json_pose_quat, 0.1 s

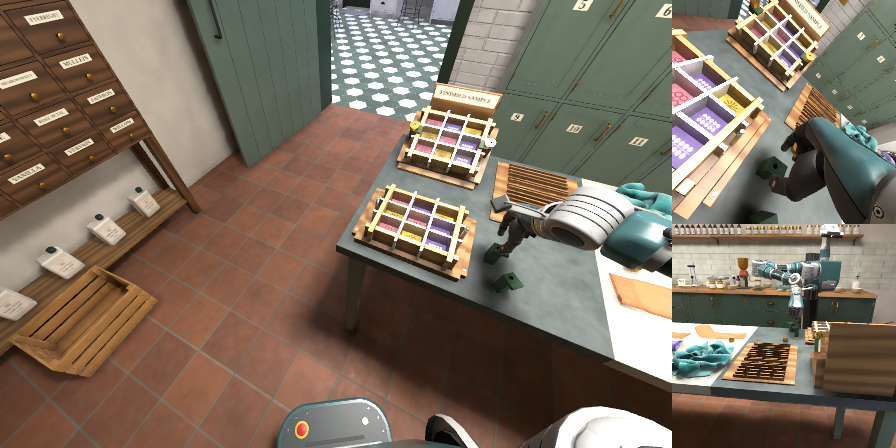R 416 -430 84, -1 0 -100, 89 -46 -1, 24, tips 15 19 124, 16 74 126, 6 43 74, -10 40 66, -22 39 60. Base. Camera 127 -13 553, 63 -6 -78, -10 -99 0
{"arm": {"position": [0.416, -0.430, 0.084], "rotation": [0.003, -0.855, -0.519, 0.006], "gripper": 0.024, "thumb": [0.015, 0.019, 0.124], "index": [0.016, 0.074, 0.126], "middle": [0.006, 0.043, 0.074], "ring": [-0.010, 0.040, 0.066], "little": [-0.022, 0.039, 0.060]}, "base": [0.000, 0.000, 0.000]}

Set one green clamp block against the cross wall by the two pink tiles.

{"arm": {"position": [0.416, -0.430, 0.077], "rotation": [0.003, -0.876, -0.481, 0.007], "little": [-0.021, 0.038, 0.059]}}
